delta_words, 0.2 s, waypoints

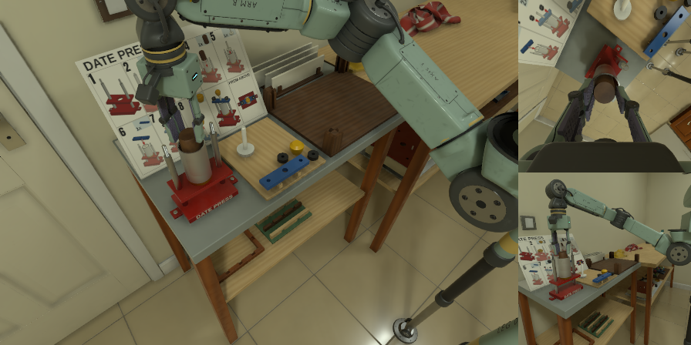R -153 368 449, 0 100 0, 96 0 -30, 37. Base. Camera 575, -3 74 67, 100 4 0

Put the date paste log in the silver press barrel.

R down 13 tipaway 0 close 1 B500500500
